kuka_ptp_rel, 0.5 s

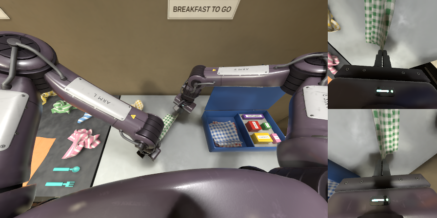R joints 98 42 -115 103 -60 -1 16, 491 -162 111, 11 12 -99, 71 68 16, 2. L joints 106 5 -119 128 -67 -6 163, 287 49 111, 12 12 -99, -71 -68 -16, 2. Torso joints 768. Base. Head -8 54. Camera 129 -12 669, 58 -8 -81, -14 -99 0

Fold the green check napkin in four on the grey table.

R: PTP_REL {A1 -1.98, A2 0.79, A3 -2.92, A4 0.52, A5 0.74, A6 -1.90, A7 -0.83}
R: GRIP(0.0)
L: PTP_REL {A1 -4.73, A2 -3.33, A3 -2.08, A4 -2.84, A5 3.36, A6 -3.08, A7 0.44}
L: GRIP(3.7)
